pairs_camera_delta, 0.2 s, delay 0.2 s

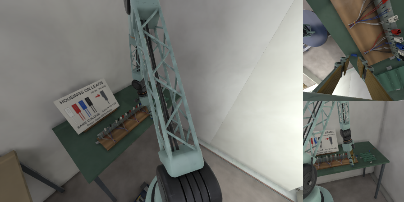R 1 111 1052, 25 71 66, -20 -63 75, 34. Camera 820, 0 -76 -65

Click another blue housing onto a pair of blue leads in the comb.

position x=+0 y=+2 z=+2 rotation rx=+0.6 ry=+0.0 rz=-0.3
